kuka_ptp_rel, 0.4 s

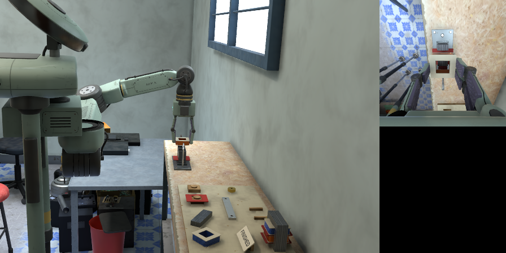R joints -88 107 71 97 -110 -105 86, 612 287 106, 0 0 -100, 98 -19 0, 53. Torso joints 561. Base. Camera 201 -1258 531, 27 94 -23, 96 -26 5

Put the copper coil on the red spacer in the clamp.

PTP_REL {A1 -0.25, A2 -1.12, A3 0.55, A4 0.85, A5 0.80, A6 0.58, A7 -0.46}
GRIP(48.4)
